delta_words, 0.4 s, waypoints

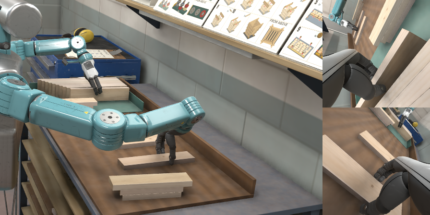R 78 663 1540, 0 100 0, -44 0 90, 69, tips 15 5 124, 21 89 125, 4 89 125. L -229 631 2115, 34 93 16, -43 0 90, 12, tips 15 -31 124, 20 -58 125, 4 -59 125. Base. Camera 696, 3 31 95, 100 -10 0

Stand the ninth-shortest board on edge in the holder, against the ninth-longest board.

R down 4 tipaway 0 close 1t500500500i500500500m500500500 L right 9 down 6 away 4 tipright 1 close 12t501485495i500510496m500505498
